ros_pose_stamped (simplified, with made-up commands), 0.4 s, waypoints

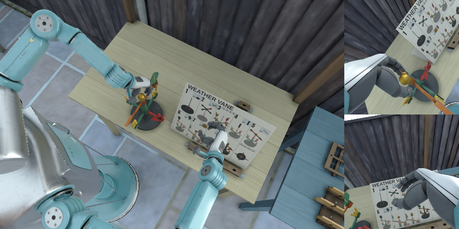R 571 -273 333, 7 76 -64, 100 -8 0, 30, tips 15 24 124, 24 69 125, 7 69 125. L 473 34 241, -22 -6 -97, -97 -5 22, 50, tips 15 -14 125, 24 -79 125, 6 -79 125. Base. Camera 300 -429 1266, 21 28 -94, 79 -61 -1
right_pose: {position: {x: 0.5714, y: -0.2728, z: 0.3325}, orientation: {x: -0.667, y: -0.613, z: -0.312, w: 0.286}}
right_gripper: {position: 0.0301}
right_thumb: {thumb_x: 0.0153, thumb_y: 0.0243, thumb_z: 0.1241}
right_index: {index_x: 0.0239, index_y: 0.0695, index_z: 0.1250}
right_middle: {middle_x: 0.0068, middle_y: 0.0693, middle_z: 0.1250}
left_pose: {position: {x: 0.4730, y: 0.0337, z: 0.2410}, orientation: {x: 0.721, y: -0.683, z: -0.060, w: 0.098}}
left_gripper: {position: 0.0500}
left_thumb: {thumb_x: 0.0154, thumb_y: -0.0140, thumb_z: 0.1247}
left_index: {index_x: 0.0241, index_y: -0.0789, index_z: 0.1252}
left_middle: {middle_x: 0.0062, middle_y: -0.0791, middle_z: 0.1253}
base: {forward: 0.0000, left: 0.0000, turn_left: 0.000}

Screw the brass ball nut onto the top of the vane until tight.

right_pose: {position: {x: 0.5721, y: -0.2725, z: 0.3318}, orientation: {x: -0.666, y: -0.615, z: -0.312, w: 0.284}}
right_gripper: {position: 0.0310}
right_thumb: {thumb_x: 0.0152, thumb_y: 0.0240, thumb_z: 0.1240}
right_index: {index_x: 0.0238, index_y: 0.0696, index_z: 0.1247}
right_middle: {middle_x: 0.0072, middle_y: 0.0693, middle_z: 0.1250}
left_pose: {position: {x: 0.4737, y: 0.0334, z: 0.2411}, orientation: {x: 0.762, y: -0.638, z: -0.054, w: 0.101}}
left_thumb: {thumb_x: 0.0152, thumb_y: -0.0140, thumb_z: 0.1247}
left_index: {index_x: 0.0240, index_y: -0.0795, index_z: 0.1255}
left_middle: {middle_x: 0.0062, middle_y: -0.0792, middle_z: 0.1253}
base: {forward: 0.0004, left: 0.0000, turn_left: 0.000}
